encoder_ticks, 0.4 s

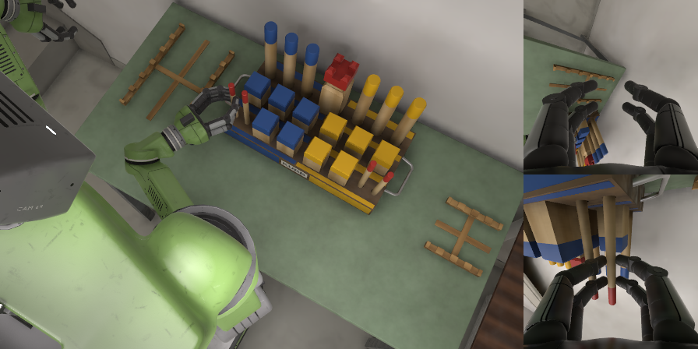R joints -65 -13 40 53 -56 -108 44, 468 34 144, 91 -41 0, 41 91 1, 10, tips 18 -12 147, 18 14 147, -18 14 147, -18 -12 147. L joints 53 -20 65 92 147 155 -76, 413 433 267, 56 -9 -83, 77 42 48, 38, tips 18 27 147, 18 -27 147, -18 -27 147, -18 27 146. Torso joints 721. Base. Camera 52 -308 1199, 26 17 -95, 50 -87 -2
1312,1905,2507,2651,1415,822,2551,10,18,-12,147,18,14,147,-18,14,147,-18,-12,147,2653,1823,2784,3099,3726,3813,1189,38,18,27,147,18,-27,147,-18,-27,147,-18,27,146,721,0,0,2048

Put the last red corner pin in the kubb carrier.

1312,1904,2506,2650,1416,823,2551,20,18,-19,147,18,20,147,-18,20,147,-18,-19,147,2653,1823,2785,3099,3725,3814,1188,38,18,27,147,18,-27,147,-18,-27,147,-18,26,146,721,0,0,2048
